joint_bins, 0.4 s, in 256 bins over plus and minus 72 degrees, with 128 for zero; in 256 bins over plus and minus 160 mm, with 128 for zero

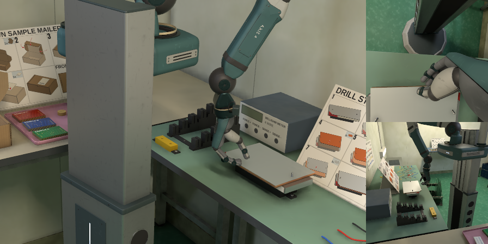R joints 40 68 141 -38 -171, 244 -183 100, 48 -53 -70, -44 54 -72, 13, tips 15 33 125, 21 60 125, 4 61 126. Torso joints 930. Base. Camera -1028 -1142 849, 67 63 -38, 70 -72 5

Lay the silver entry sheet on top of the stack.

128 112 131 153 128 127 128 114 127 128 143 128 128 141 127 128 128 128 128
